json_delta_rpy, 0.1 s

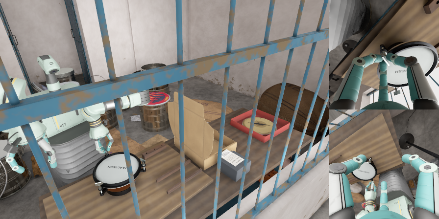R 560 -277 405, 0 1 -100, -94 -34 -1, 91, tips 0 -54 146, 47 27 147, -47 26 147. L 374 31 158, 14 2 -99, 46 89 9, 9, tips 0 14 146, 9 -7 144, -9 -8 144. Base. Camera 1201 -371 822, -61 65 -46, 75 66 -6

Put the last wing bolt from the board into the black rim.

{"right": {"grip": 0.65}, "left": {"grip": 0.28, "index": {"index_x": 2.0, "index_y": -1.4, "index_z": 0.9}, "middle": {"middle_x": -2.1, "middle_y": -0.6, "middle_z": 0.9}}}
